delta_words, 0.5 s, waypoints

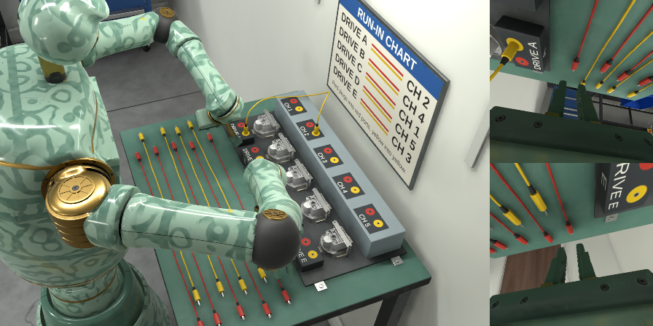R 86 977 636, 20 80 -56, 94 0 33, 18. L -88 975 1115, -20 80 56, -94 1 -35, 18. Base. Camera 1052, 0 71 70, 100 0 0

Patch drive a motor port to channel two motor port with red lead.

R right 8 down 55 near 16 ccw 1 L left 7 down 57 away 14 tipaway 0 B500500500
